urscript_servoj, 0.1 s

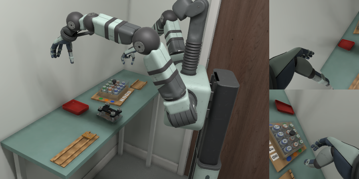R joints 160 32 -58 96 -39 -23 -42, 400 -559 200, 1 0 -100, 100 3 1, 41, tips 12 12 104, 20 66 105, 5 66 105, -9 34 55. L joints 153 4 28 69 13 -51 -24, 582 56 422, -1 0 -100, -86 50 0, 81, tips 13 10 103, 18 -89 104, 3 -89 105, -11 -90 102. Torso joints 749. Base. Camera 160 1061 825, 10 -89 -45, -99 -15 8
servoj([2.7953, 0.5628, -1.0204, 1.6807, -0.6729, -0.3984, -0.7384]) # right
rq_move(126) # right
set_thumb([0.012, 0.012, 0.104]) # right
set_index([0.020, 0.066, 0.105]) # right
set_middle([0.005, 0.066, 0.105]) # right
set_ring([-0.009, 0.034, 0.055]) # right
servoj([2.6744, 0.0637, 0.4845, 1.2046, 0.2222, -0.8825, -0.4175]) # left
rq_move(0) # left
set_thumb([0.013, 0.010, 0.103]) # left
set_index([0.018, -0.089, 0.104]) # left
set_middle([0.003, -0.089, 0.105]) # left
set_ring([-0.011, -0.090, 0.102]) # left
set_torso([0.749])
set_base([0.000, 0.000, 0.0000])

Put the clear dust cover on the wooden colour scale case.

servoj([2.7818, 0.5625, -1.0500, 1.6553, -0.7168, -0.4105, -0.7189]) # right
rq_move(125) # right
set_thumb([0.012, 0.013, 0.105]) # right
set_index([0.020, 0.065, 0.105]) # right
set_ring([-0.009, 0.034, 0.056]) # right
servoj([2.6737, 0.0642, 0.4843, 1.2049, 0.2220, -0.8813, -0.4178]) # left
set_base([0.000, 0.000, 0.0004])
